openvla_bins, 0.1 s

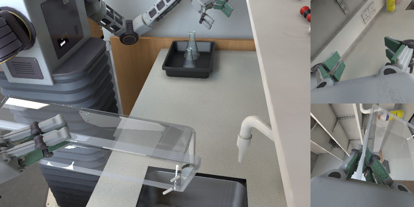R -176 53 471, 88 -39 25, -1 52 85, 11. L 283 -360 1096, 63 74 -24, -77 54 -35, 112. Camera 647, -7 -80 -59

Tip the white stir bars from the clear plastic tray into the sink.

127 130 127 130 128 128 1 128 128 128 128 128 128 255
